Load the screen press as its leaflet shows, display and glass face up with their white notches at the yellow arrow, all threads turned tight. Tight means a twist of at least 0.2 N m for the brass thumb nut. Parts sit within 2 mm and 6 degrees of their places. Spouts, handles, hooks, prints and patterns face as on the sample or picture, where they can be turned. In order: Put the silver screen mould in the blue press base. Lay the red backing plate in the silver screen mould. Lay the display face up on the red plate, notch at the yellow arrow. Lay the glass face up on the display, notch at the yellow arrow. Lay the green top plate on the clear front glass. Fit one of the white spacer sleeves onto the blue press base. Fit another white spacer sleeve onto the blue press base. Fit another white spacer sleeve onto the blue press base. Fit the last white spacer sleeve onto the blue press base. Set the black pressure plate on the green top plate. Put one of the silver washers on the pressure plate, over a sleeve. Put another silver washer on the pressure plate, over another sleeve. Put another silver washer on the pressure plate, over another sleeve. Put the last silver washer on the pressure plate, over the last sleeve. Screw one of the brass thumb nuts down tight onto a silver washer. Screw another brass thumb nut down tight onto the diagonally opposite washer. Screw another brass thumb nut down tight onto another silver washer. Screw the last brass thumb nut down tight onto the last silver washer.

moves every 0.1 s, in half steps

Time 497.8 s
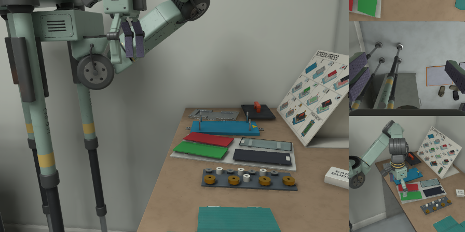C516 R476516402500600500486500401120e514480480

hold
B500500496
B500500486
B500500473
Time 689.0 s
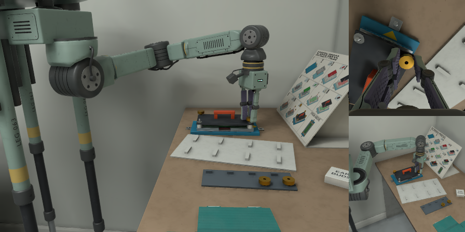C516 R560570468499600500520500402023e485523516

R497500499499606498500
R497500499498592501500
R497500499498568501510
R497500499498538501509
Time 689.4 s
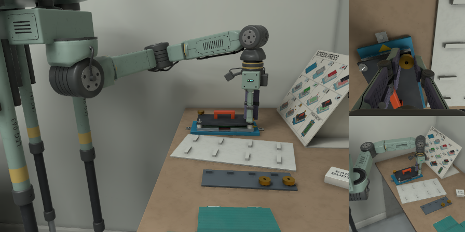C516 R560570467500600500461500408024e485525516

hold
R500500500
R501500502500494500500
R500500500500474500500
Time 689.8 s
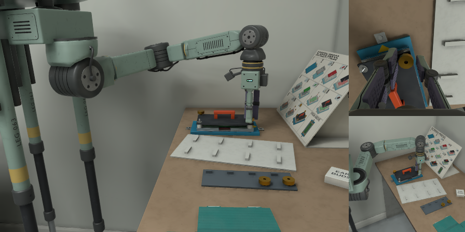C516 R560570467500600499463499407032e485525516

R500500500500448500500e500502500
R500500500500422500500
R502500499500400500500
R502500499501390502500
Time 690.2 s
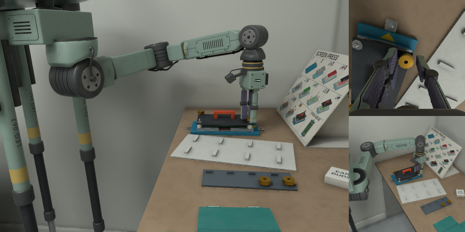C516 R560570467500600499525499403032e485524516

R501500502501392502500
R501500502500392500500
R501500502500390500500e498498501
R500500500500390500500
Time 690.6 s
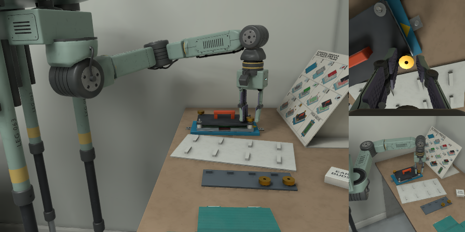C516 R560570468500600499588500453032e485523516

R500500500500390500500
R500500500500390500500
R500500500501390502500
R500500500501388502500
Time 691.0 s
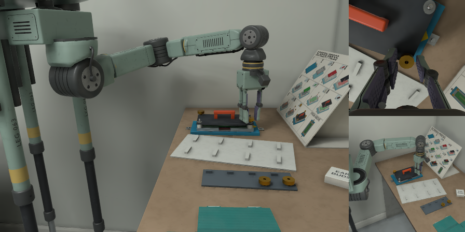C516 R560570468499600500594501534032e485520516

R501500502500390500500
R499500503500390500500
R498500501500390500500
R500500500500388500500e496490501
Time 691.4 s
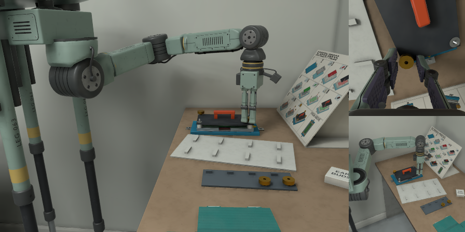C516 R560570468500600500537500593032e484517516

R500498500500388500500
R498500501500392500500
R497500499501388502500
R499500498501388502500
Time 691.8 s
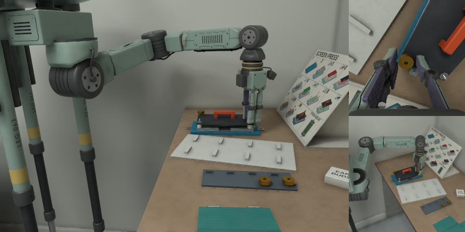C516 R560570468500600500467500594032e483514515

R500500500500388500500e499488498
R498500501500392500500
R500500500500390500500
R502500499500388500500
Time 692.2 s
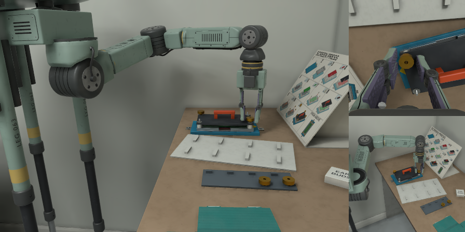C516 R560570468500600500408500539032e483510515

R499500498500388500500
R499498498500390500500
R500498500500392500500
R500500500500408500500e499486496
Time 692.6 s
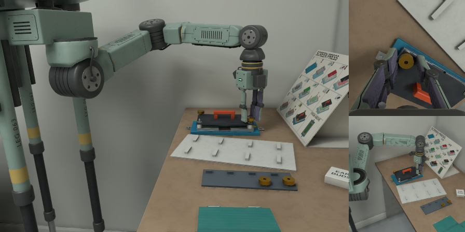C516 R560570468500600500409500459032e482505514

R500500500498432501500
R500500500498464501500
hold
hold
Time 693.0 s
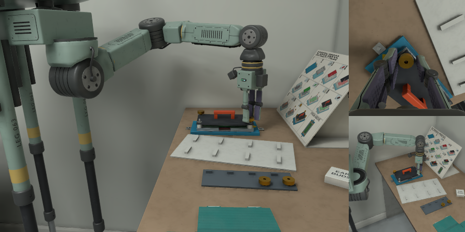C516 R560570468500600499427499432032e482504513

R500500500500502500486
R500500500500506500500
R500500500500526500500
R500500500500552500500
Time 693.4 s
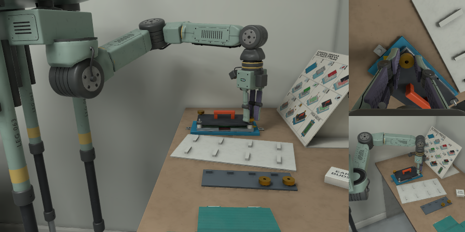C516 R560570468500600499418499443024e482504513

R499500498500580500500
R499500498500600500500
R499500498500610500492
R499500498499612498500
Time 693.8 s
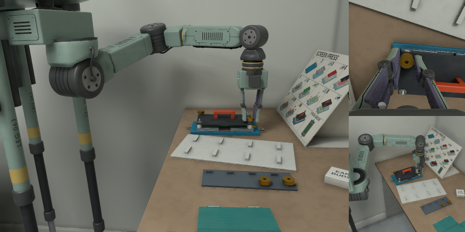C516 R560570468499600500401499513023e483508514

R500500500499610498500
R500500500499612498500
R500500500500608500500e503526505
R500500500500612500500
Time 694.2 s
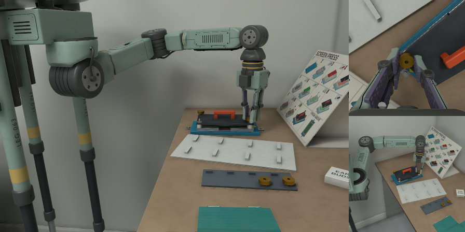C516 R560570468500600500435500576023e483513515

R500500500500612500500
R500500500498612501500
R500500500498612501500
R500500500499610498500
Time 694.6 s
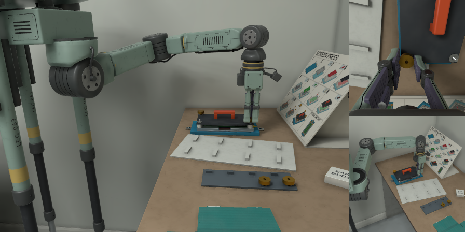C516 R560570468499600500524500597023e484516515

R500500500499608498500
R500500500500610500500
R500500500500612500500
R500500500500610500500
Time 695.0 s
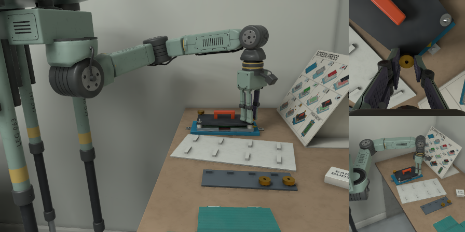C516 R560570468500600500588500548023e484519516

R500500500500610500500
R500500500500610500500
R500500500500610500500e504520499
R500500500498610501500
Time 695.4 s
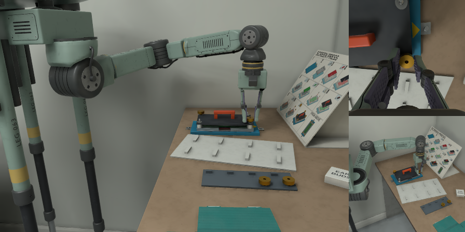C516 R560570467500600500594500467023e485522516

R500500500498612501500
R500500500499610498500
R500500500499610498500
R500500500499610498500
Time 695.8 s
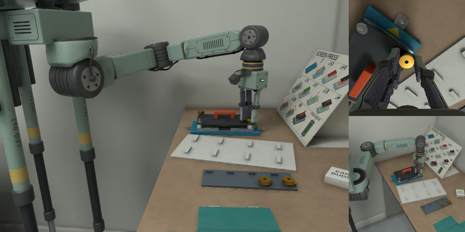C516 R560570468499600500538500408023e485524516

R500500500499608498500
R500502500499606498500
R500500500499590498500
R500500500499566498510
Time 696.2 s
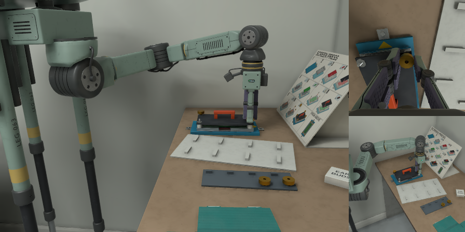C516 R560570468500600500469500405023e485525516

R499500498500536500509
hold
R502502499500502500500
R501502502498496501500
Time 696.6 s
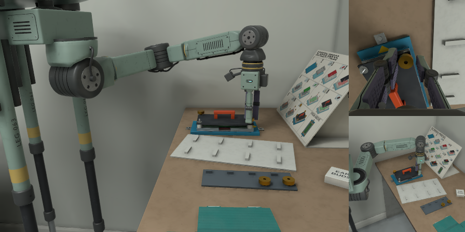C516 R560571467500600500458500409032e485525516

R500500500498474501500
R500498500500448500500
R500500500502420499500
R500500500500400500500
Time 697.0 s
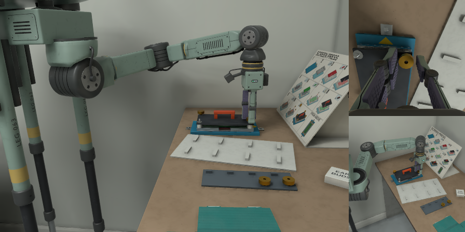C516 R560571467500600500494500400032e485524516

R500500500500392500500e500500500
R501500502500390500500
R502500499500390500500
R500500500501390502500
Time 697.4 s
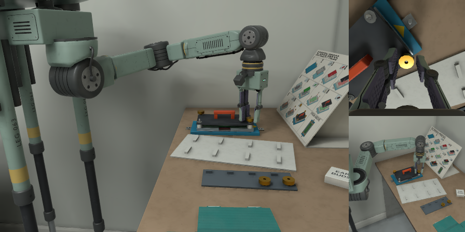C516 R560570467500600500577500436032e485524516

R500500500500390500500
R501500502500392500500
R501500502500390500500
R500500500500390500500
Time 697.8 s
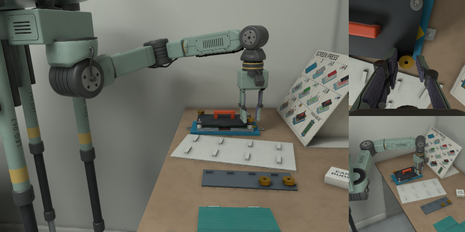C516 R560571468500600500599500514032e485521516

R500500500500388500500
R500500500500392500500
R500500500500390500500
R498500501500388500500
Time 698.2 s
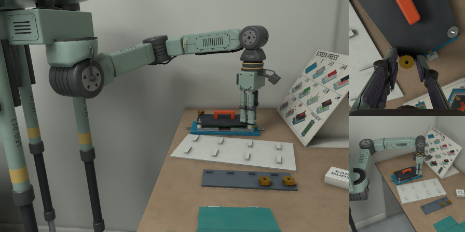C516 R560571468500600500556500583032e484518516

R498500501498390501500e500496500
R500498500500390500500
R500500500500390500500
R500500500500390500500
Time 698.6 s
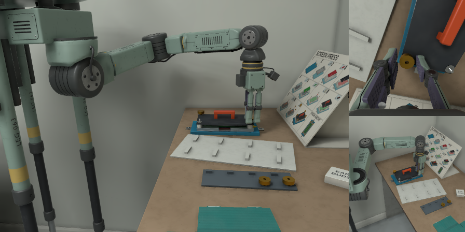C516 R560571468500600500488500599032e484516516

R498500501501390502500
R498500501501392502500
R500500500500388500500
R499500498500388500500
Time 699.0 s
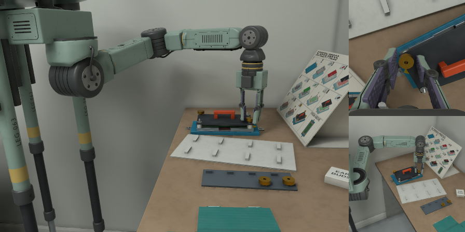C516 R560571468500600500412500548032e483512515

R499498498500390500500
R500500500500390500500
R500500500500388500500
R500500500500394500500e499486496
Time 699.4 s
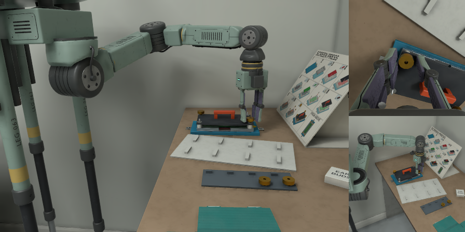C516 R560570468500600500405500468032e482507514

R500500500500412500500
R500500500498432501500
R500498500498462501500
R500500500
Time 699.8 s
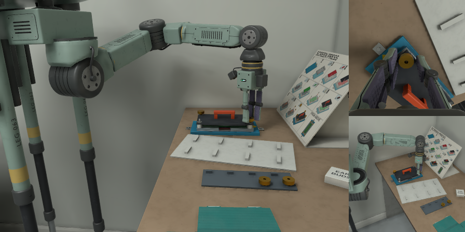C516 R560570468500600499426499433032e482505514

hold
hold
R500500500500502500486
R500500500500506500500
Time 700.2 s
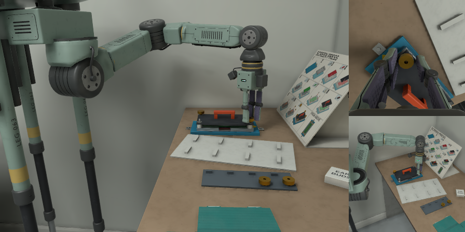C516 R560571468500600499426499433031e482505514

R500500500500526500500
R500500500500550500500
R500500500500578500500
R500500500500600500500
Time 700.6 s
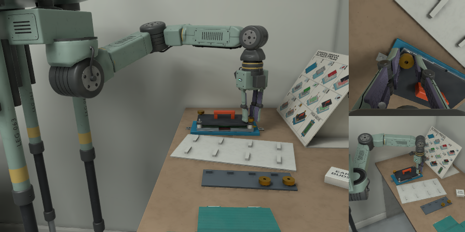C516 R560571468499600499404499473024e482507514

R500500500499608498500
R500500500499612498492
R500500500499612498500
R500500500499610498500e501522504
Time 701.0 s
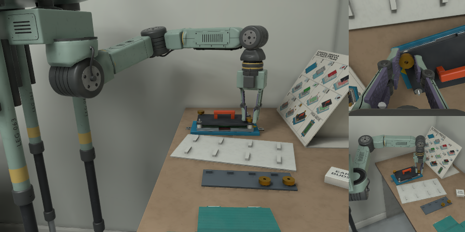C516 R560571468499600500415500553023e483511515

R500500500499610498500
R500500500499610498500
R500500500499610498500
R500500500499612498500
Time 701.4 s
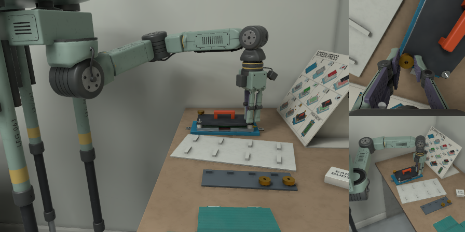C516 R560571468500600500482500598023e483515515

R500500500500610500500
R500500500498612501500
R500500500498612501500
R500500500500610500500
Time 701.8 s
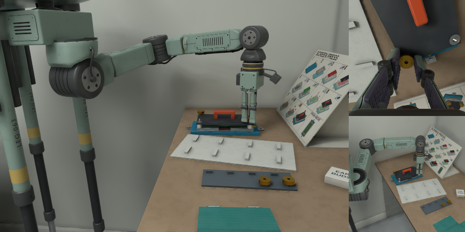C516 R560571468500600500561500579023e484518516

R500500500500610500500e501518502
R499500498499610498500
R499500498499612498500
R500500500500610500500
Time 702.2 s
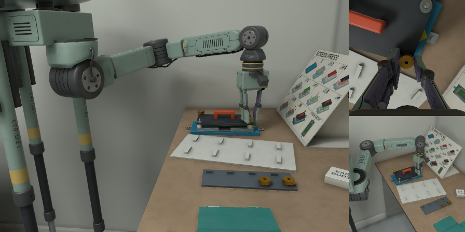C516 R560571468500600499600500508023e484521516

R500500500500610500500
R499500498500610500500
R499500498500612500500
R499500498500606500500
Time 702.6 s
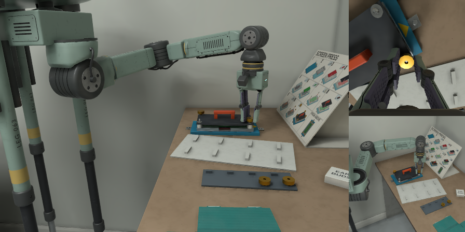C516 R560571467500600500573500432023e485523516

R500500500500580500500
R500500500499552498500
R500500500499540498500
R500500500500536500500
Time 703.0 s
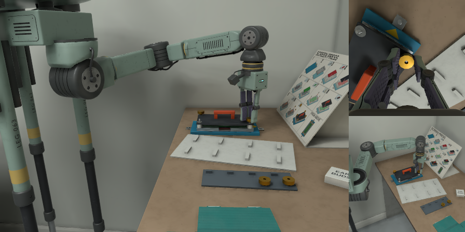C516 R560571467500600500540500408023e485524516

R500500500500536500500
R500500500500540500500
R500500500500566500500
R500500500500592500500
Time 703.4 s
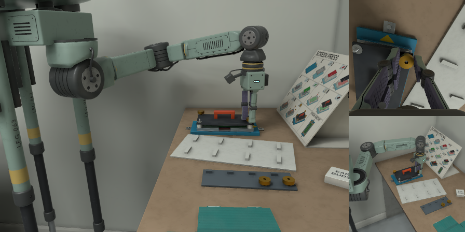C516 R560571467500600500499500400023e485524516

R500500500500586500500
R500500500498568501510
R500500500498538501509
hold
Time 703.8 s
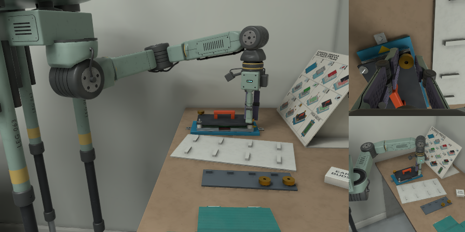C516 R560571467499600500458499409031e485525516

hold
R500500500500496500500
R500500500500476500500
R500500500500450500500e497502502
